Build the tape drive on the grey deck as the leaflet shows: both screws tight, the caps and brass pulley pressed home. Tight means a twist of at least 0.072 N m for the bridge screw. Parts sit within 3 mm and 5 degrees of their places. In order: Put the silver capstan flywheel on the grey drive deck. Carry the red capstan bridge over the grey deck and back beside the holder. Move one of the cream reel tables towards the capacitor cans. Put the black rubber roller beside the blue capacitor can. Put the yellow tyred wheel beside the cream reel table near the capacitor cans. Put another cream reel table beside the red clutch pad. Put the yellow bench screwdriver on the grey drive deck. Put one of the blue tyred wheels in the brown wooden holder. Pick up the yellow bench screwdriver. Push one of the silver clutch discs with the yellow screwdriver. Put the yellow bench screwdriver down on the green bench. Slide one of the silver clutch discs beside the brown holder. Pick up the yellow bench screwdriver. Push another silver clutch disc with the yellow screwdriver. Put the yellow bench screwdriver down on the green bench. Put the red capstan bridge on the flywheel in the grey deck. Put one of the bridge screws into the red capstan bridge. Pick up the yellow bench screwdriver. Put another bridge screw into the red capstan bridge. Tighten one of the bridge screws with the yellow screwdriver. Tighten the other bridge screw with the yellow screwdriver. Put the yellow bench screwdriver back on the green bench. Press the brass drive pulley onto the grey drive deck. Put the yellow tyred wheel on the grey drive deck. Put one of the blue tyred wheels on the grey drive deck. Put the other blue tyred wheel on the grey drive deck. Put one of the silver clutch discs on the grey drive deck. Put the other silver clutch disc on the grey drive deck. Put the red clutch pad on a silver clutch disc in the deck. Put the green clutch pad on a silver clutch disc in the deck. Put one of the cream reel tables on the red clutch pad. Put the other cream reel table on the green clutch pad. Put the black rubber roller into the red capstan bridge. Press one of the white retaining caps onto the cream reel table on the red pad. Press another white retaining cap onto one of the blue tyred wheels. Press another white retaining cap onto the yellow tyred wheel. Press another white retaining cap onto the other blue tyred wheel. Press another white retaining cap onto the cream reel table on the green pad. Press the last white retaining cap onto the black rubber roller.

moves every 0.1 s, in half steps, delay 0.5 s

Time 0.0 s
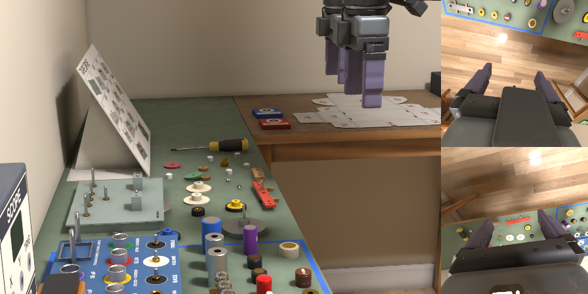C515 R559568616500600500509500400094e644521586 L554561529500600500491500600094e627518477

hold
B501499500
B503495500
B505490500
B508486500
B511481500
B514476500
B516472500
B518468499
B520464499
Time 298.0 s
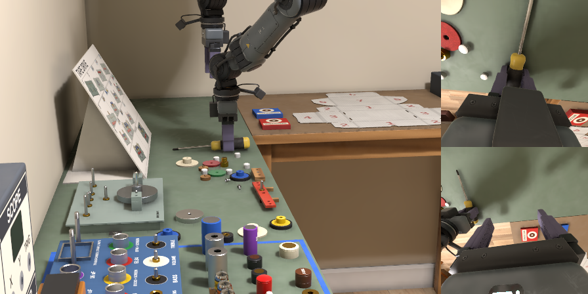C515 R493590756499600497486502599094e495490832 L503631709501600500497500600032e542526646

L500500500
hold
hold
hold
L500500500500500500514
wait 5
L500488500
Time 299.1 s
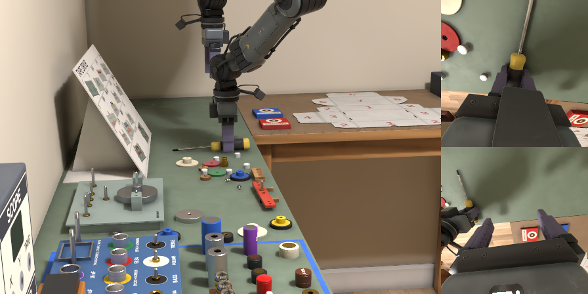C515 R493590756499600497486503599094e495490832 L503631709501600500497500600032e542526646

L499462498
L498440484
L495432457500502500500
L489440431500502500522
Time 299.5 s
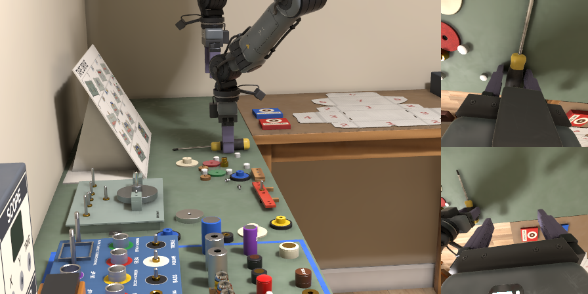C515 R493590756499600497486503599094e495490832 L503631709501600500497500600046e542526646

L485468409498502501500
L485494397498504501500
L483504393500504500500
L483504393
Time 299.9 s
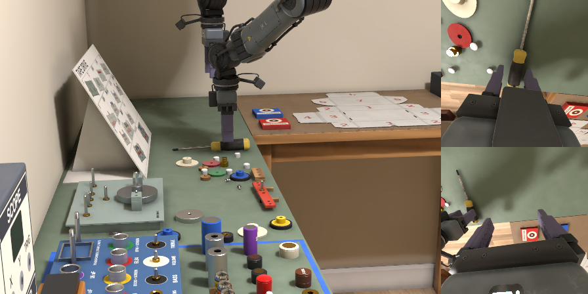C515 R493590756499600497486503599094e495490832 L502620704501600500498500600046e546525637

L483504393500502500500
L483504393500504500500
L484504395
L482504396499502503500e524486489
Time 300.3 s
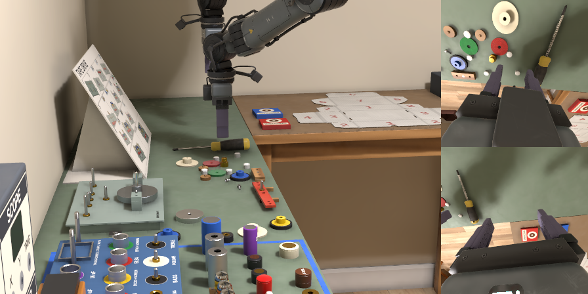C515 R493590756499600497486503599094e495490832 L499616686501600500500500600057e551523626

L482504396499502503500e514490491
L481504394500504500500e507494497
L485504397
L485504397500502500500
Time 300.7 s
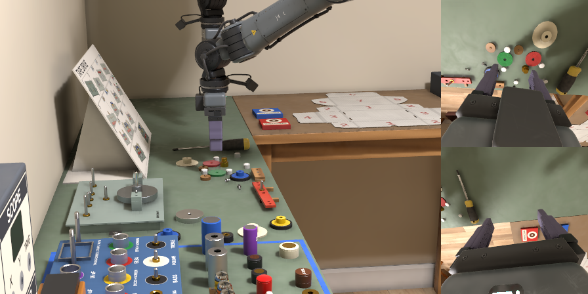C515 R493590756499600497486503599094e495490832 L495617662501600500502500600068e561518621

L483504393498502501500
L481504394498502501500
L482504396500504500500
L483502397
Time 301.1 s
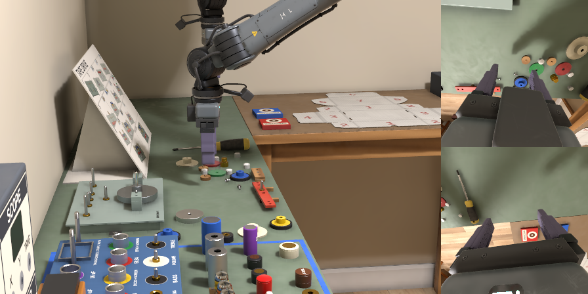C515 R493590756499600497486503599094e495489832 L491618636500600500504500600068e565515620

L483502397500502500500
L486504405500502500500
L487504421500502500500
L491504443
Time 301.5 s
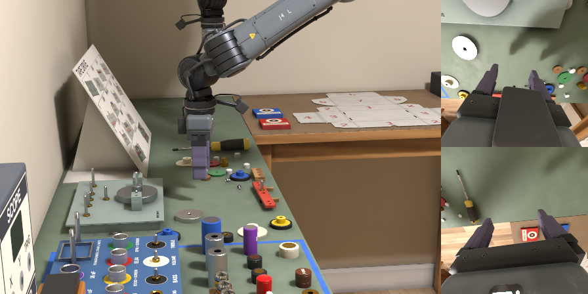C515 R493590756499600497486503599094e495489832 L487619615500600500506500600068e562516618

L495510470
L498512488
L499508496
hold
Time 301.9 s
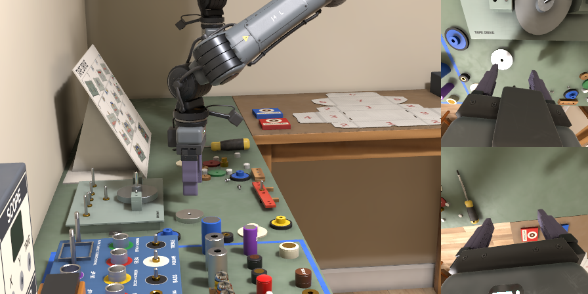C515 R493590756499600497486503599094e495489832 L483619592500600501508499600068e553517610

hold
hold
hold
L501522502
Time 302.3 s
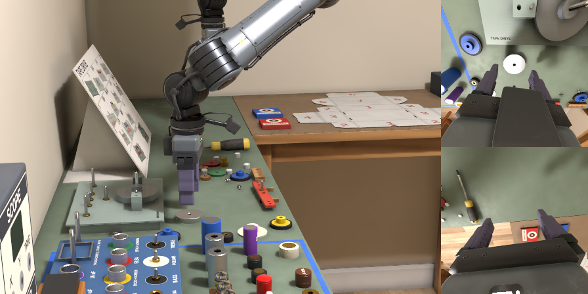C515 R493590756499600497486502599094e495489832 L483621587500600500508500600068e550517608

L502542499
L500542500
L498532501498502501500
L500522500
L499512498
L500506500
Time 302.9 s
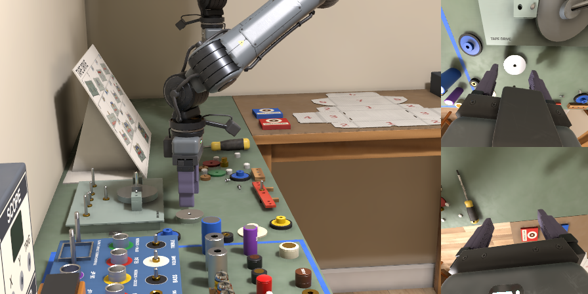C515 R493590756499600497486503599094e495489832 L483623587500600500508500600068e549517608

hold
hold
L500500500500498500460
L500500500500498500460
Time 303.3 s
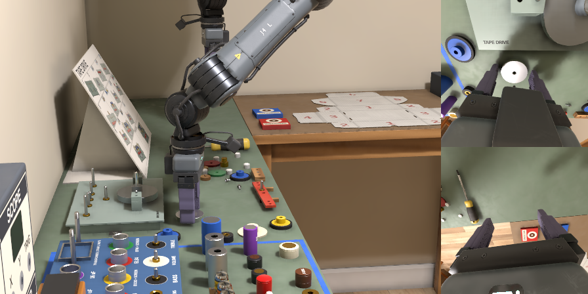C515 R493590756499600497486502599094e495489832 L483631587500600500509500600068e545518608

L500500500500500500460
L500500500500500500460
L502500499500500500490
L500500500500500500490
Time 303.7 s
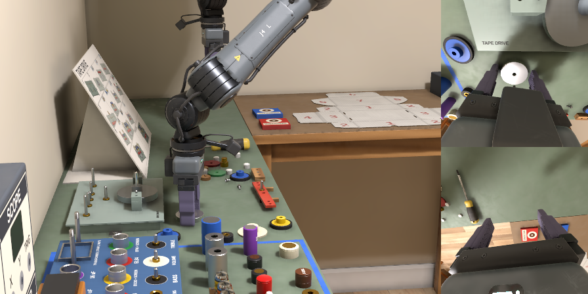C515 R493590756499600497486503599094e495489832 L483632587500600500509500600068e545518608

L500500500500500500490
hold
hold
hold
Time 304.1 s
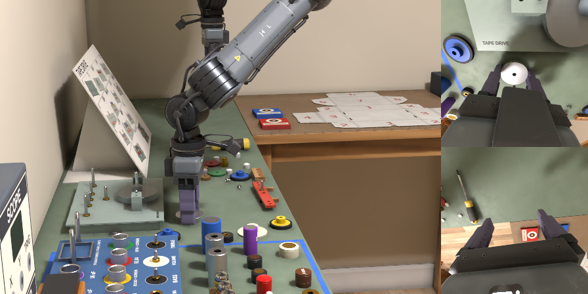C515 R493590756499600497486503599094e495489832 L483632587500600500508500600055e545519608

hold
L499486520
L495476544
L492482576
L489492596
L489498607
L489500607
L489500602
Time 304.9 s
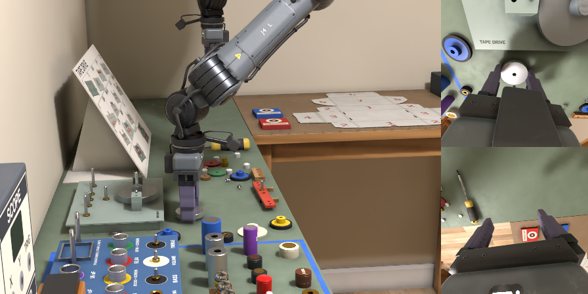C515 R493590756499600497486503599094e495489832 L482629592500600500508500600055e548519610

L490498598
L491500585
L492502565
L494508536
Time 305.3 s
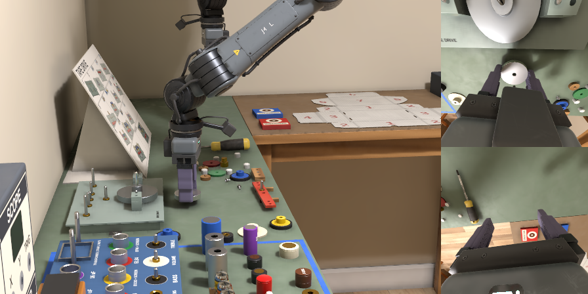C515 R493590756499600497486502599094e495490832 L481628612500600500508500600055e551520615

L499516513
L501516504
L501510502
L500506500
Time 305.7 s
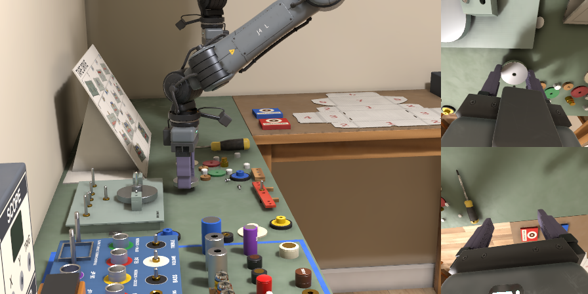C515 R493590756499600497486502599094e495490832 L478628633500600500508500600055e551522622

L500504500
hold
hold
L500500500500500500510
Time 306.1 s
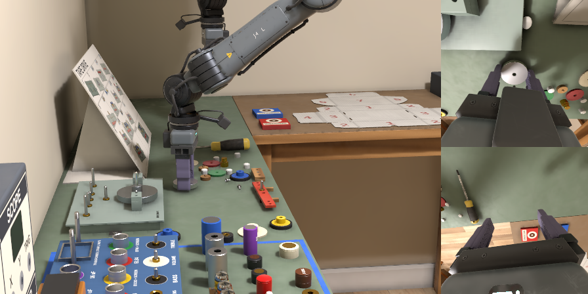C515 R493590756499600497486502599094e495489832 L478631635500600500508500600055e549522623

hold
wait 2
L500496500
L500472506
L504448518500500500487
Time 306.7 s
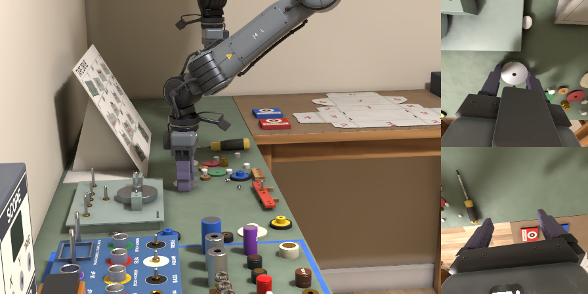C515 R493590756499600497486503599094e495489832 L478632635500600500508500600055e549522623

L516454549
L527470582500496500500
L531482599
L531486599500496500500
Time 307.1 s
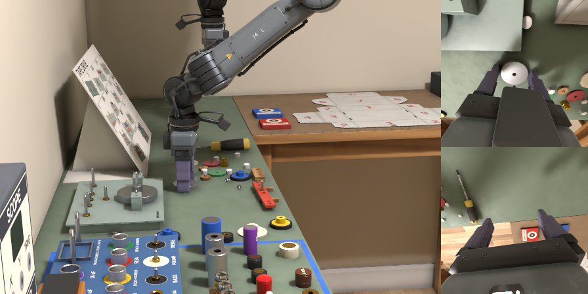C515 R493590756499600497486503599094e495489832 L478631635500600500508500600065e549522623

L532486597500496500500
L530486598502496499500
L531488599502496499500
L530488602500496500500
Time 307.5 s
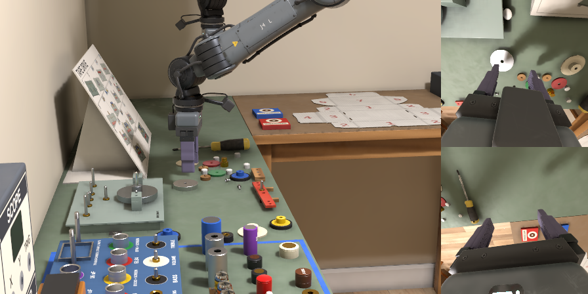C515 R493590756499600497486503599094e495489832 L482622646500600500507500600058e556520624

L531488599500496500500
L530488598500496500500
L530488596500496500500
L528488592500496500500
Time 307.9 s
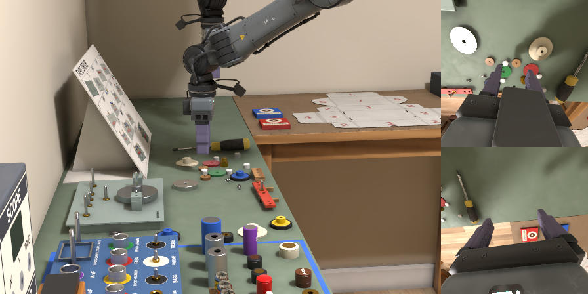C515 R493590756499600497486502599094e495490832 L490619671500600500504500600052e555521625

L524494576
L517502558500498500500e480508531
L509510531
L504514511
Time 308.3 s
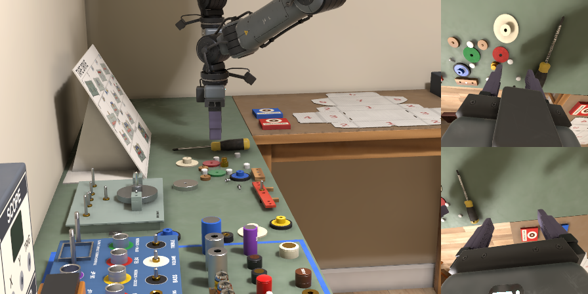C515 R493590756499600497486502599094e495490832 L496616690500600500501500600052e549524629

L501510502
L500504500
hold
L500500500
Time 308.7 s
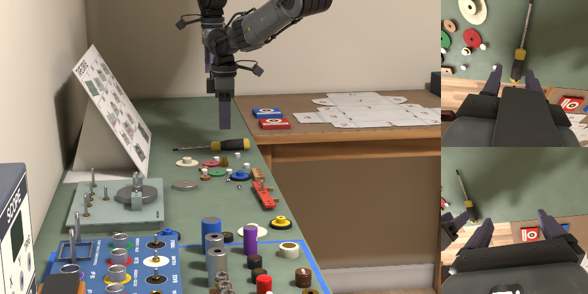C515 R493590756499600497486502599094e495490832 L502615708499600499498501600052e543526638

hold
hold
L503518501502498499494
L505538502
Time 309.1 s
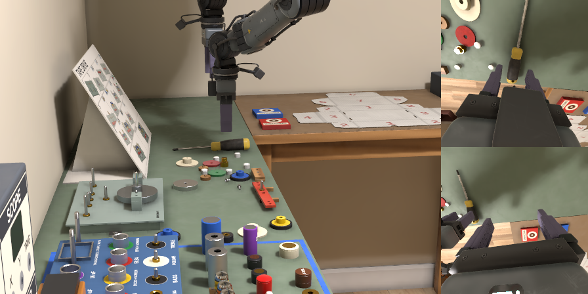C515 R493590756499600497486503599094e495490832 L502617709499600500498500600052e543526639

L505548502500498500500
L503550501
L501538502500498500500
L502524499
L502516499
L500512500
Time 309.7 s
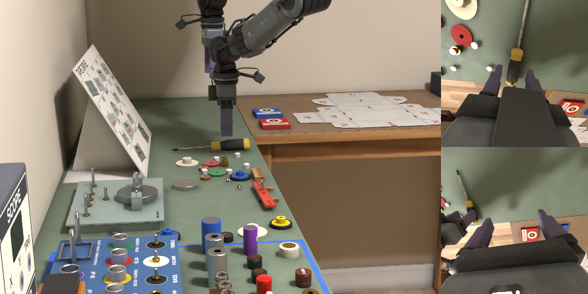C515 R493590756499600497486502599094e495490832 L502621709500600500497500600052e544526641

L498506501
hold
hold
L500500500500500500460
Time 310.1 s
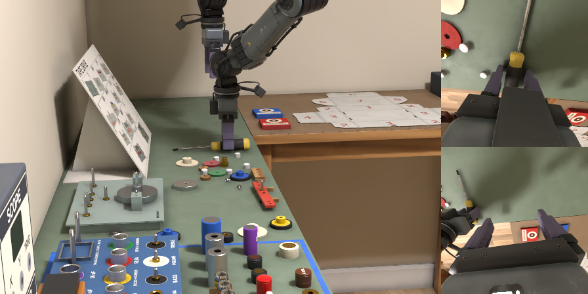C515 R493590756499600497486502599094e495490832 L503630709500600500496500600046e543526646

L500500500500500500460
L500500500500500500460
hold
hold
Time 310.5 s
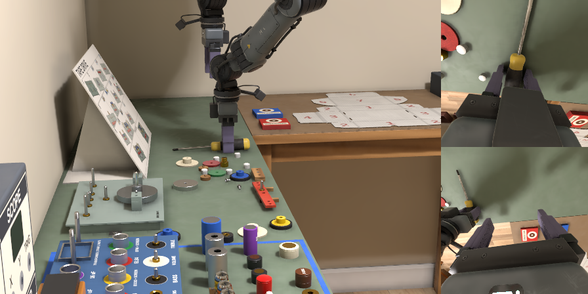C515 R493590756499600497486503599094e495490832 L503632709500600500496500600046e543526647

L500500500500500500467
hold
hold
hold
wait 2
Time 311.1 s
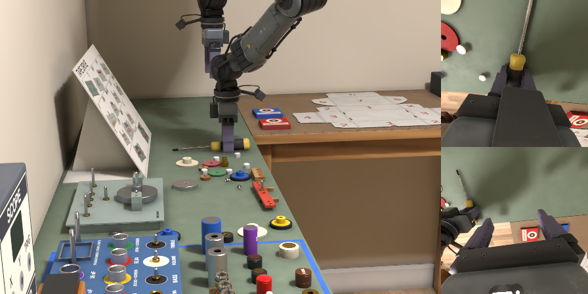C515 R493590756499600497486503599094e495490832 L503632709500600500496500600033e543526647

hold
L500478487499500498500
L501458470500498496500
L502466437500498494500
L503480411501496491500
L502486399501496491500
L502490399501496491500
L502490399500494489500
L501488399500494489500
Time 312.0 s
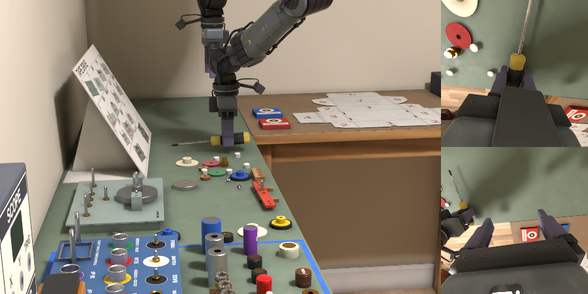C515 R493590756499600497486503599094e495490832 L503626702503600500495500600033e547525639

L501488399500496489500
L501488399500496489500
L502488399500496489500
L502488399500496489500
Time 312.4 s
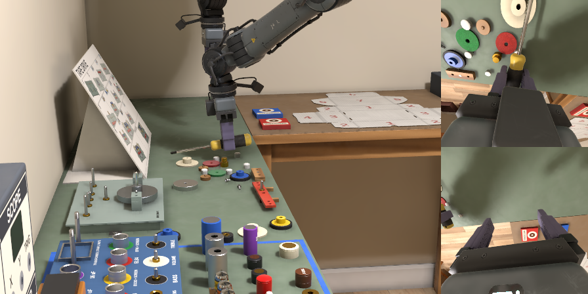C515 R493590756499600497486503599094e495490832 L503623682510600501492499600033e556522632

L501488399501494491500
L501488399501494491500
L503488401500496489500
L503490407498496490500
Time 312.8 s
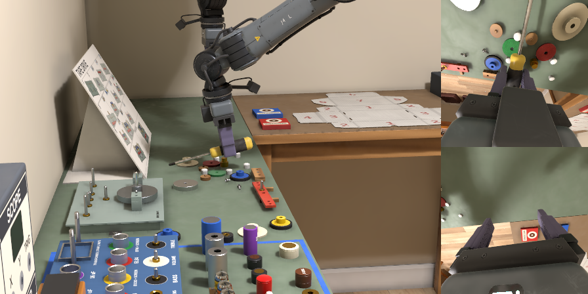C515 R493590756499600497486503599094e495490832 L503620659518598502489500599033e565518633

L502500425499496492500
L501510446500498494500
L498516471
L498516490
